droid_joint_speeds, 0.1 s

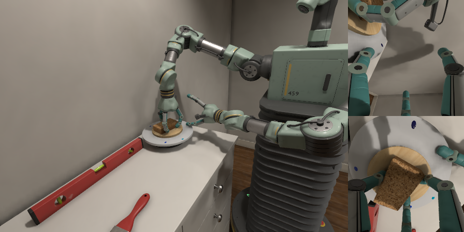R joints -7 117 -18 115 -94 67 105, 329 -510 75, 1 -2 -100, 25 97 -2, 66, tips 0 -53 146, 29 18 145, -29 19 145. L joints 67 -23 -102 84 -55 0 -36, 189 -445 119, -34 -94 -8, 29 -19 94, 142, tips 0 82 147, 71 -40 147, -71 -41 147. Torso joints 323. Camera 941 -25 471, -74 -54 -40, -56 82 -8

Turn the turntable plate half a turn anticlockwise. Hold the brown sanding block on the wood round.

[0.00, 0.00, 0.00, 0.00, 0.00, 0.00, 0.00, 0.64, 0.000, 0.000, 0.000, 0.000, 0.000, 0.000, 0.000, 0.000, 0.000, 0.00, 0.00, 0.00, 0.00, 0.00, 0.00, 0.00, 0.00, 0.000, 0.000, 0.000, 0.000, 0.000, 0.000, 0.000, 0.000, 0.000, 0.000]
